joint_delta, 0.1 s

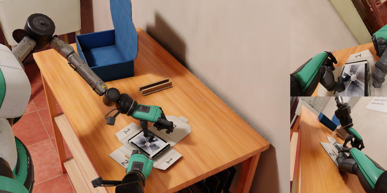R joints 63 40 -84 112 40 -23 21, 440 81 -17, 20 39 -90, 40 80 44, 0, tips 33 80 92, 29 110 121, 5 40 64, -10 38 59, -22 37 54. L joints -57 120 36 115 -18 -19 117, 552 171 32, 39 -23 -89, -78 44 -45, 29, tips 15 -17 107, 16 -77 108, 6 -44 74, -10 -40 66, -22 -39 60. Torso joints 234. Camera 238 -678 924, 22 75 -62, 96 -28 0

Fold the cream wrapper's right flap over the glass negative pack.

R499497498494498499498500t499497502i500500500m500500500r500500500l500500500 L483484510510480493502501t501503499i500500500m500500500r500500501l500500500
